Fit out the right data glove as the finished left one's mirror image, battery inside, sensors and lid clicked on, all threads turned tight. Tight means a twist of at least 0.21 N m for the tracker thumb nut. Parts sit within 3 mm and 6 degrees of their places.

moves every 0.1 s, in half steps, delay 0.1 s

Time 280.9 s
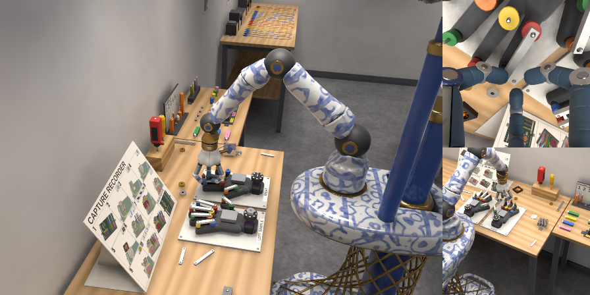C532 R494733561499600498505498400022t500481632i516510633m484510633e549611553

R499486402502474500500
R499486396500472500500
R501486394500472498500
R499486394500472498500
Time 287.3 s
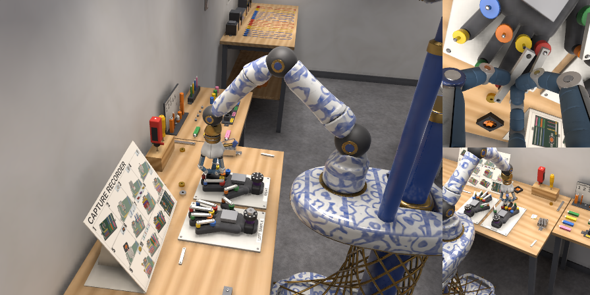C532 R497731572502600499483499402005t500484633i505505632m493505631e550610554

hold
hold
R500500500
R500504500498498502500
R500508500496496504500
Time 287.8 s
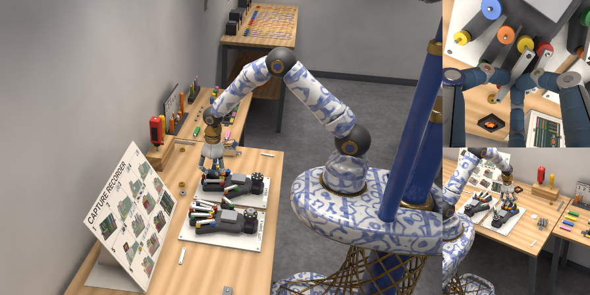C532 R497731572502600499483500402005t500484633i505505632m493505631e550610554

R500512500
R500512498
R500512500
R500510500
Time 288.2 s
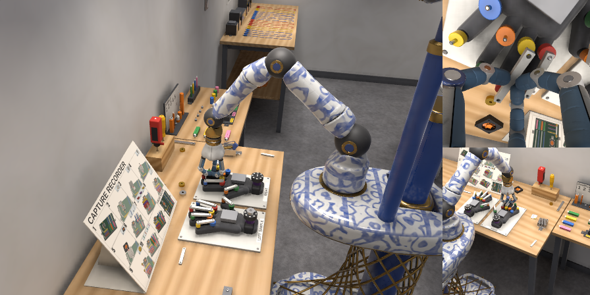C532 R497734572500600498484498401005t500484633i505505632m493505631e550612556

R502510500
R502508500
R500504500
hold
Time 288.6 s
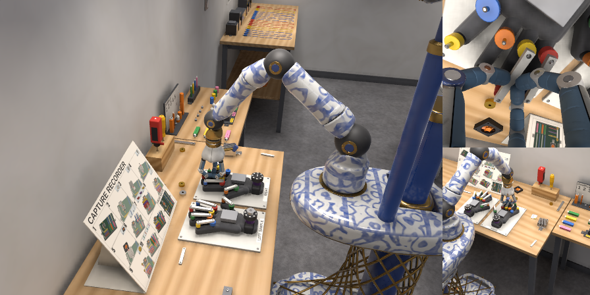C532 R497736572500600498484498401005t500484633i505505632m493505631e549613557

R500500500
Rt500512492i487490488m512491489
Rt500506497i494495495m506496495
Rt500499500i499500500m501500500
Ri501501500m499500500
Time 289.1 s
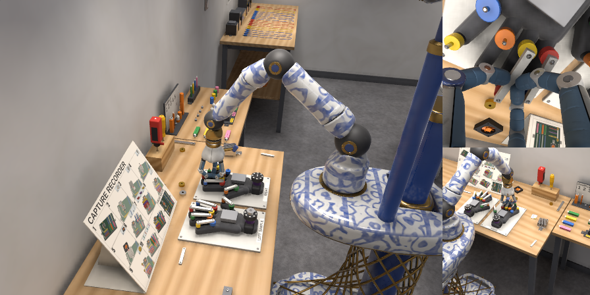C532 R497736572500600498484498401005t500483633i505505632m493505631e549613557

Rt500498500i502501500m499501500
Rt500498499i502501499m498501499
Rt500496500i503502500m497502500
Rt500498500i506503500m495503500
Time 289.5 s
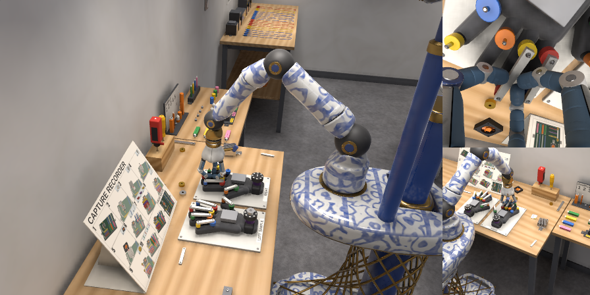C532 R497736572500600498484498401010t500481632i507506632m491506631e549613557

Rt500501500i507502500m495502501
Rt500503500
Rt500503500
R500496500
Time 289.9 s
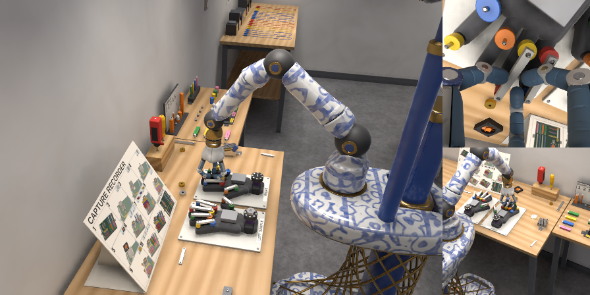C532 R497736572500600498484498401018t500482633i514508632m486509632e549613557

R500494500i501500501m498500501
R498484494500502500500t500498500i503502501m496501501
R496474484500506500500
R491472466500516500500t500498500m498501500
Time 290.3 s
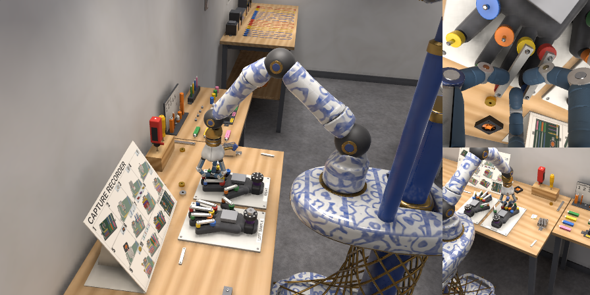C532 R497734571500600498483498401021t500482633i516509633m484509633e549612556

R486480444500528500500i501500500
R482490428500536498500
R480492423500538498500
R478490423500538500500
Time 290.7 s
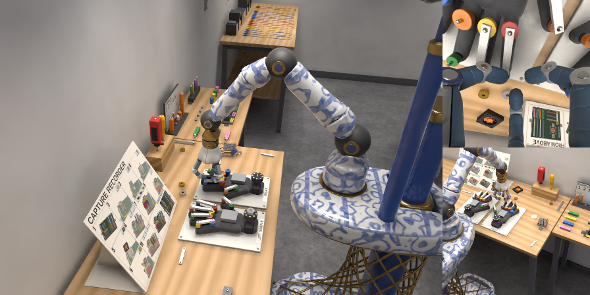C532 R494730559500600498463498407023t500480633i517510633m483509633e549609548

R480490423500538500500
R480492423500538500500
R480492423500538498500
R480492423500538498500
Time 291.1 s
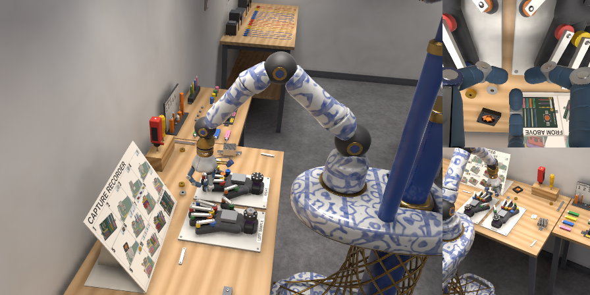C532 R490728543500600499439499420023t500480633i517510633m483509633e547608537

R480492423500538500500
R480492425500536500500
R480494429500536500500
R482498434500538500500
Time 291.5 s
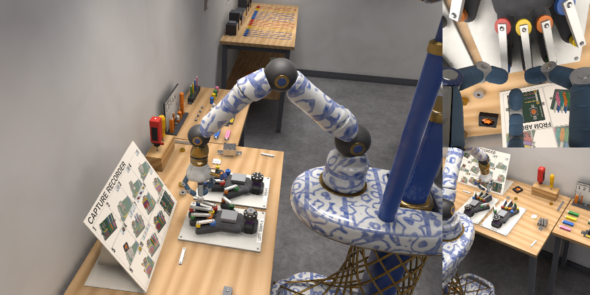C532 R486727527500600499420500439023t500480633i517510633m483509633e546609526

R484500438500538500500
R484502444500538500500
R487506446500538500500
R484510442500534500500
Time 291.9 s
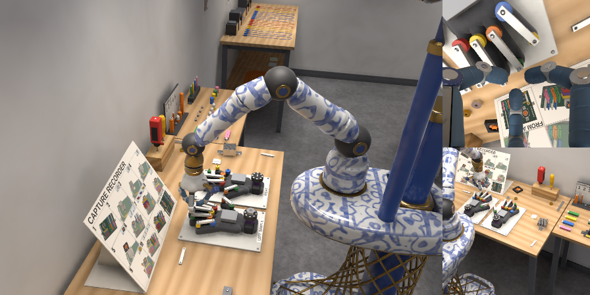C532 R483727515500600499407500464023t500480633i517510633m483509633e545612516

R482516432500530500500
R478526421500530500500
R475538409500532500500e486552436
R475546409500534500500
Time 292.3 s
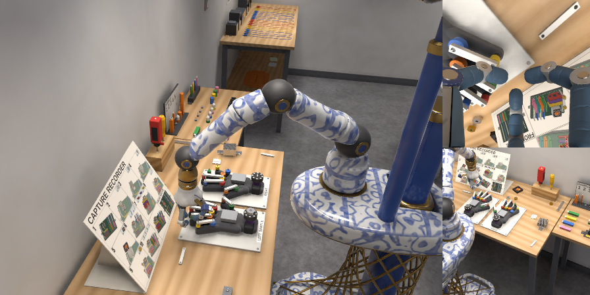C532 R479731500501600500401501486023t500480633i517510633m483509633e543617507

R478550415500534502500
R482546432500530502500
R489536450500522502500
R493522472500514502500
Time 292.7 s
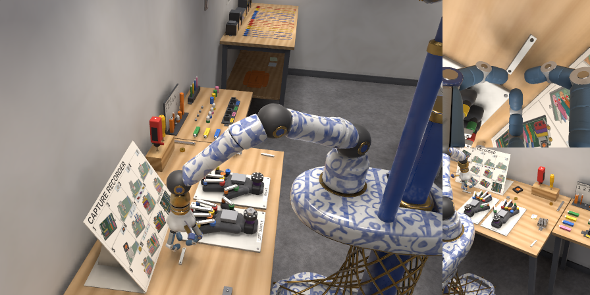C532 R475741483501600500400501509023t500480633i517510633m483509633e540630495

hold
R498502498
hold
hold
R500504502
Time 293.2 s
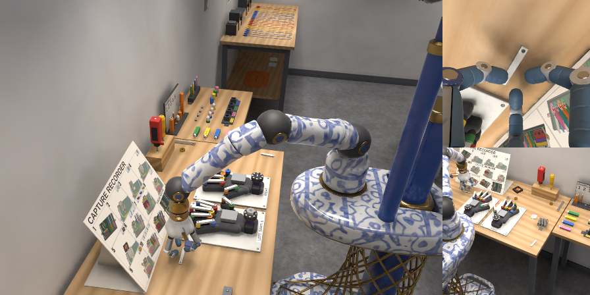C532 R474743481500600500401500513023t500480633i517510633m483509633e539634493

R500512502498498500500
R500518502
R500520502500498500500
R500522502
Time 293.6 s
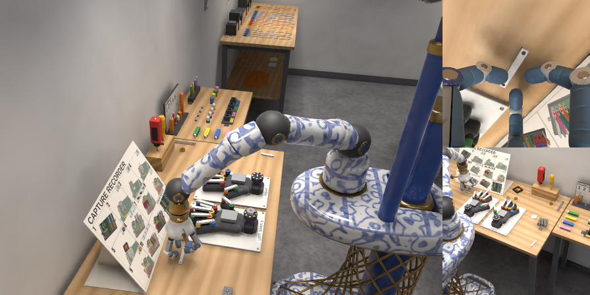C532 R474745481501600499401501512023t500480633i517510633m483509633e538635493

R500526500t500501500i499500500m501500500
R500524500t500505500i495497500m505498500
R500516500
R500506500t500505500i495497500m505497500
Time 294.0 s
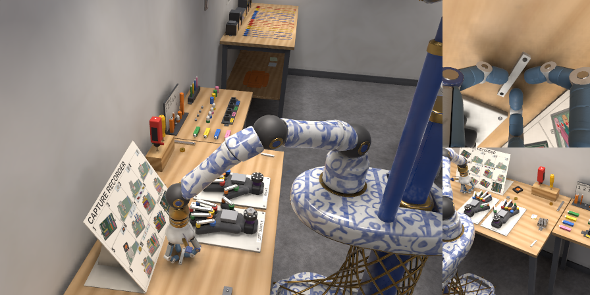C532 R474750481501600500401501512021t500482633i516509633m484509633e537639493

R500502500t500499500i495497500m505497500
Ri500500499m505497500
Rm505496499
Rm505496499
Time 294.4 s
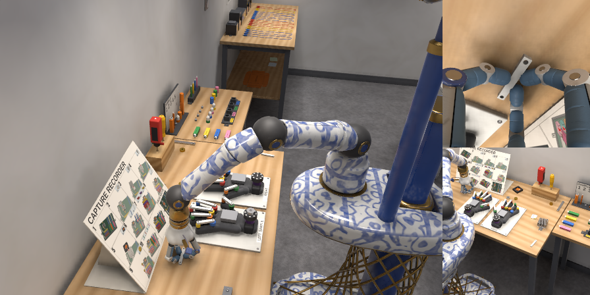C532 R474751481500600500401501512012t500483633i511507633m489507634e537639493

Rt500501500i499499500m501499499
Rt500506496i492495495m506496494
Rt500511493i487492490m511493489
Rt500513492i486491488m514490487
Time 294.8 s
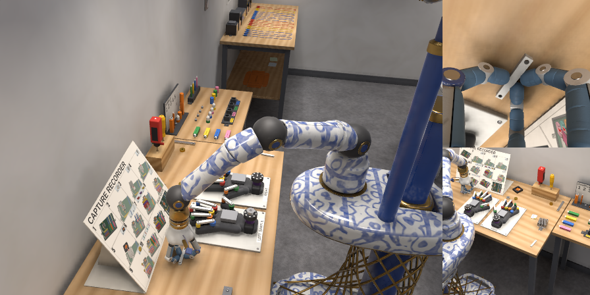C532 R474751481500600500401501512010t500483633i511506632m493506633e537639493

Ri489492491
Ri489492491
Rm511490490
R500492506500498500500
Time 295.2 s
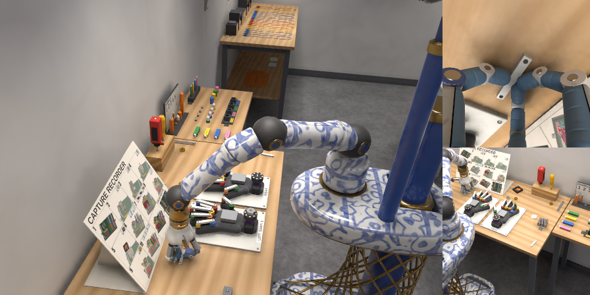C532 R474751481500600500401500512006t500484632i507506630m496506630e537639493

R498474514500496500500
R493456534500488500500
R490446560498478500500
R486440582498472500500
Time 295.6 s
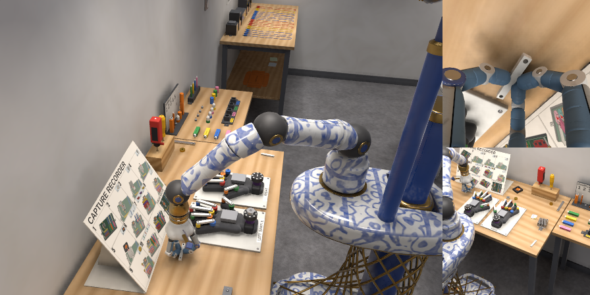C532 R473747484500600500400500508006t500484633i507506630m496505631e537635495

R487438594498470500500
R493444596500470500500
R501454596500472500500
R510468590500472500500
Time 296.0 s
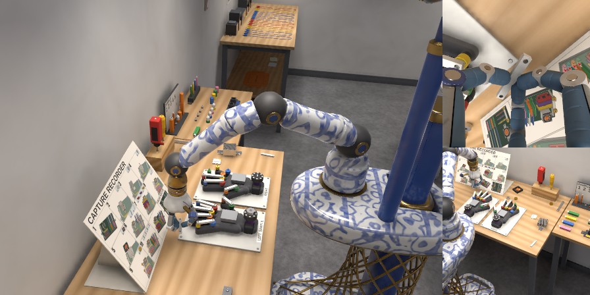C532 R471734503500600498401499487006t500484633i507506630m496505631e537625508

R516478578498468500500
R522486573500464500500e509474544
R530492579500462500500e511474546
R538496587498460500500e514474556
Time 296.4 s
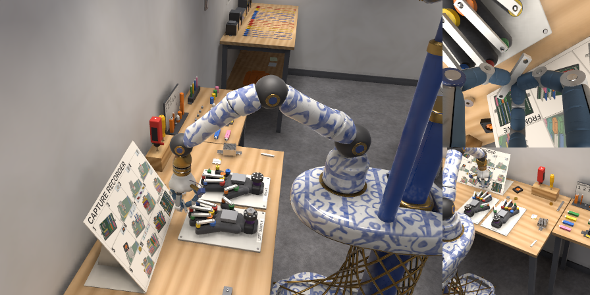C532 R473729520500600497407499464006t500484633i507506630m496505631e539619519

R541498593498460500500
R545500595498460500500t500513491i488492490m510490490
R545500595500460502500
R545500597500460502500
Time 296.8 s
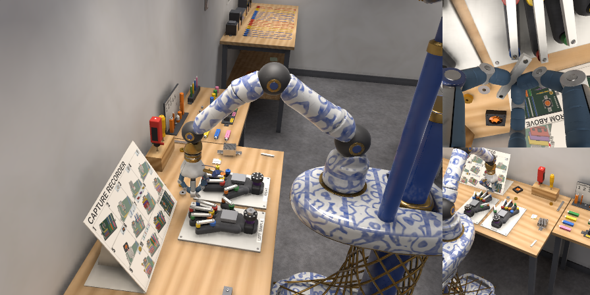C532 R482729539500600496420497440006t500484633i507506630m496505631e542613532

R545500597498460502500t500512492m511490489
R543500597498460500500
R545500597500460500500
R543500593500462502500
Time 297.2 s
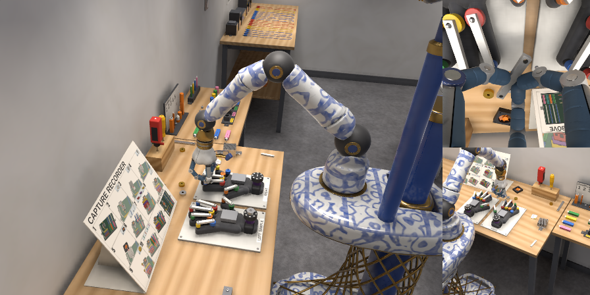C532 R491729559499600494441495419006t500484633i507506630m496505631e547610546

R542498589498464502500
R534504573498470502500
R521514547500480502500
R511516522502490500500
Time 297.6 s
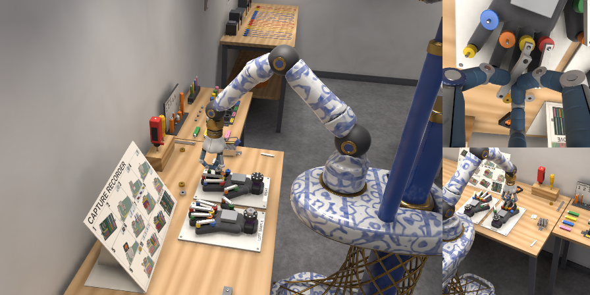C532 R499729577499600493463493407006t500484633i507506630m496505631e553610559

R504510508
R500502502500500500500
hold
hold
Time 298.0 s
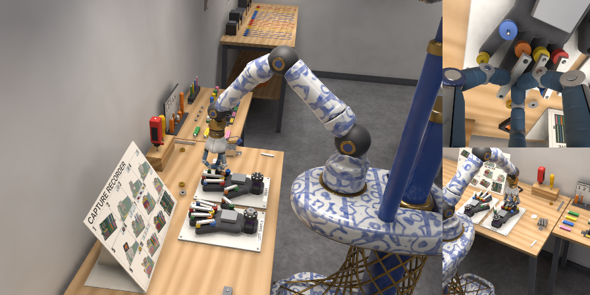C532 R500732580499600493468494406006t500484633i507506630m496505631e553611561

R500502500502500500500
R500506498506500500500
R498510498508500502500
R498510498
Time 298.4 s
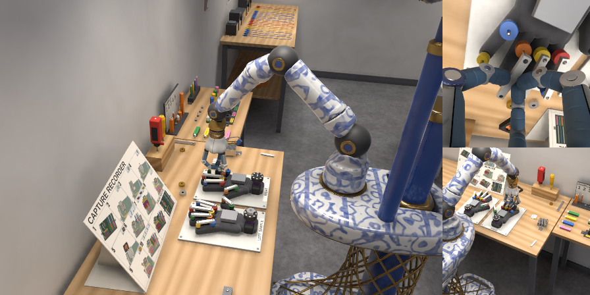C532 R500732580499600495468495405006t500484633i507506630m496505631e552611561

R500512502
R500512502
R500512500
R500508500
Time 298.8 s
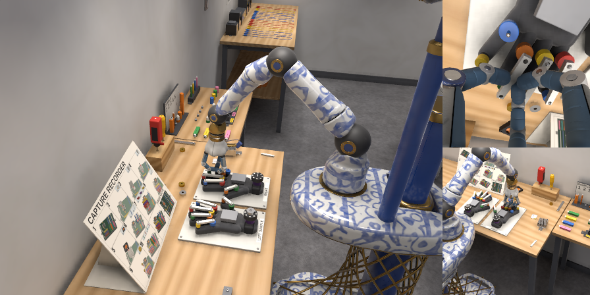C532 R500735580499600497468497405006t500484633i507506630m496505631e551612560

R500504500
hold
hold
Ri490493491m510492490
Rt500507496i497497497m502496496
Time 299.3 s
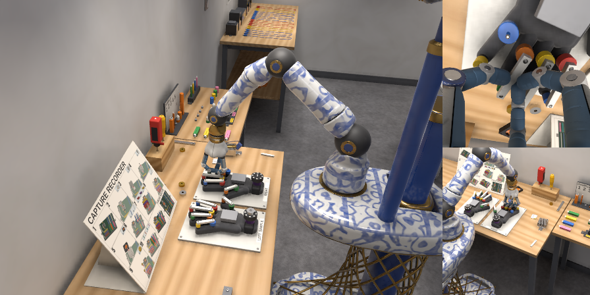C532 R500736580499600497468497405006t500484633i507506630m496505631e551613560

Rt500501499i505501501m493501500
Rt500499500i508503502m490503502
Rm491503502
Ri505502502m494502502
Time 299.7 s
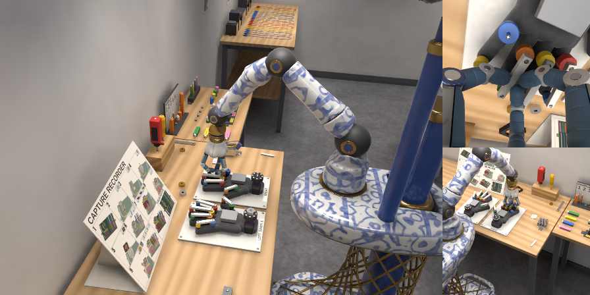C532 R500736580499600497468497405013t500483633i512507632m489507632e551613560

hold
Rm499500500
R500498500
R500494500
R504482504
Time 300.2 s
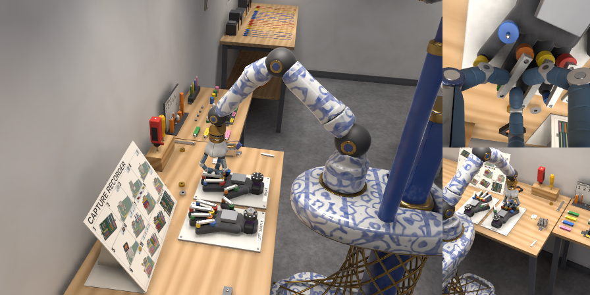C532 R500736580499600497468497405018t500483633i515509633m485508633e551613560

R510466508
R529466525t500497500i502501500m497502500
R553486549500500498500
R572504566t500498500m498501500e531490529
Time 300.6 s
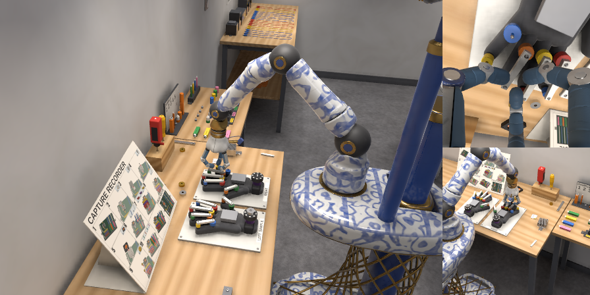C532 R502730582498600497468497405019t500482633i515509633m485509633e554609560

R578512570
R578512570
R578514572502498500500
R580514572
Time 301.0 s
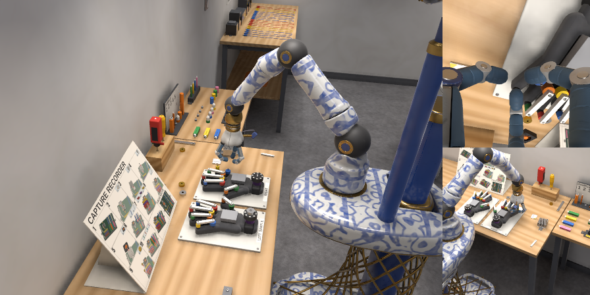C532 R517732596499600497468497405023t500480633i517510633m483510633e561608568

R578512572502500498500
R580512570
R580514570
R580514572502498500500
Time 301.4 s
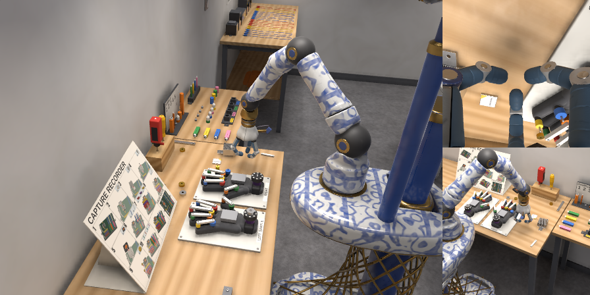C532 R534735612499600498468498405023t500480633i517510633m483510633e569608577

R578512572
R576512570502500498500
R572514566502500498500
R555520550
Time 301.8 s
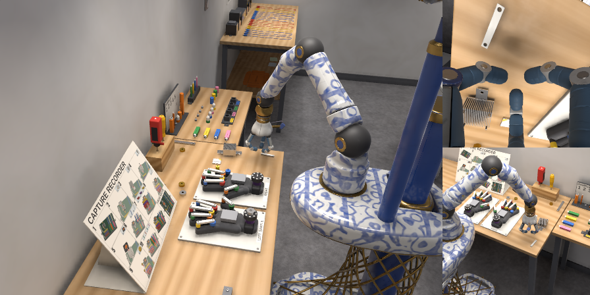C532 R550738626500600499469499405023t500480633i517510633m483510633e579611586

R533528529
R514526512
R504514504
hold
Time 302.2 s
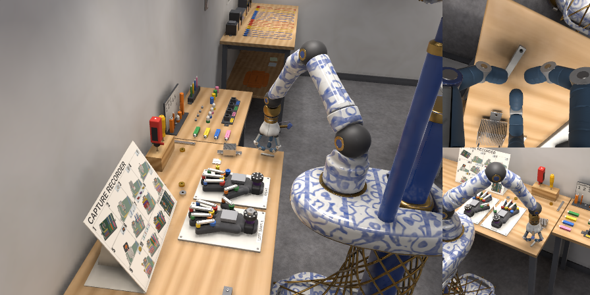C532 R558743634500600499469499405023t500480633i517510633m483510633e583616592

hold
hold
R500508500
R500516500
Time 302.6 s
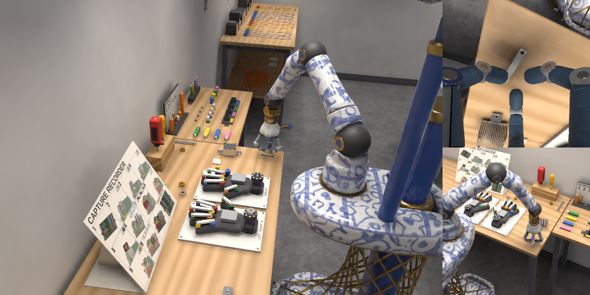C532 R558743634500600499469499405023t500480633i517510633m483510633e582616592

R500520500
R500522500
R500524500
R500526500t500504500i497498500m502499500
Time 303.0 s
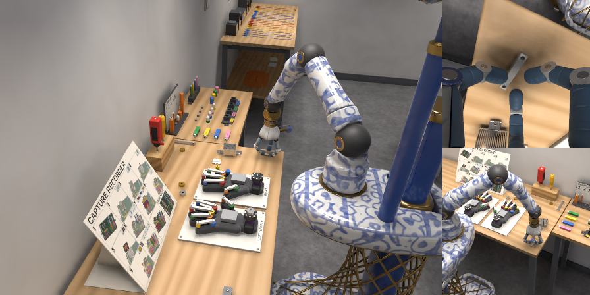C532 R558748634500600499469499405023t500480633i517510633m483510633e582618593

R500520500t500506500i495497500m504498500
R500510500m504498500
R500504500t500504500i495497500m504497500
R500504500t500499500i500500499m504497500
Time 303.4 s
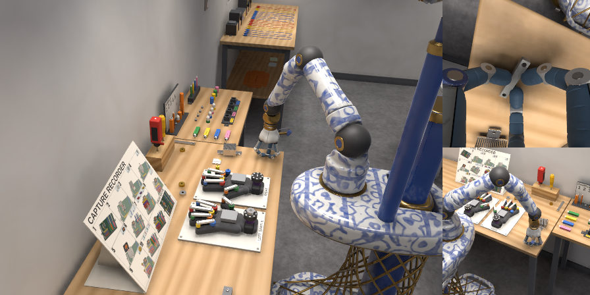C532 R558751634500600499469499405015t500485633i513508633m486508633e581621595

Rm505497500
Ri501500499
Rm505497499
Rt500503498i497498498m503498497
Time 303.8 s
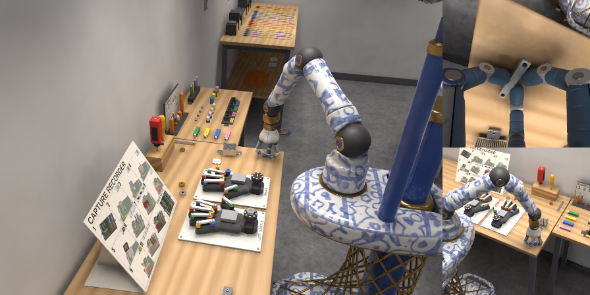C532 R558751634500600499469499405013t500483633i513508632m490507633e581622595

Rt500508495i491494494m508494493
Rt500512492i486492489m512491488
Rt500512492i488492490m512491489
Rt500513492i490492492m511490490
